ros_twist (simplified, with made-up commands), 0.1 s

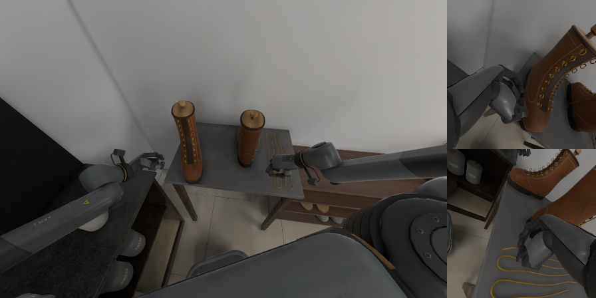R 388 -327 57, 1 -2 -100, 68 73 0, 0, tips 17 38 108, 24 50 109, 6 45 65, -13 42 58. L 535 120 125, 3 -88 -47, -90 -23 38, 3, tips 17 -33 107, 25 -60 109, 6 -44 75, -13 -40 67. Base. Camera 125 -20 631, 62 -17 -76, -27 -96 0

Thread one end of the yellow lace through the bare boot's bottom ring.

right_twist: {linear: {x: -0.038, y: -0.025, z: 0.108}, angular: {x: 0.11, y: -0.09, z: 0.23}}
right_gripper: {position: 0.000}
right_thumb: {thumb_x: 0.000, thumb_y: 0.000, thumb_z: 0.000}
right_index: {index_x: 0.000, index_y: 0.000, index_z: 0.000}
right_middle: {middle_x: 0.000, middle_y: 0.000, middle_z: 0.000}
right_ring: {ring_x: 0.000, ring_y: 0.000, ring_z: 0.000}
left_twist: {linear: {x: 0.000, y: 0.000, z: 0.000}, angular: {x: 0.00, y: 0.00, z: 0.00}}
left_gripper: {position: 0.003}
left_thumb: {thumb_x: 0.000, thumb_y: 0.000, thumb_z: 0.000}
left_index: {index_x: 0.000, index_y: 0.000, index_z: 0.000}
left_middle: {middle_x: 0.000, middle_y: 0.000, middle_z: 0.000}
left_ring: {ring_x: 0.000, ring_y: 0.000, ring_z: 0.000}
cmd_vel: {linear: {x: 0.000, y: 0.000}, angular: {z: 0.00}}
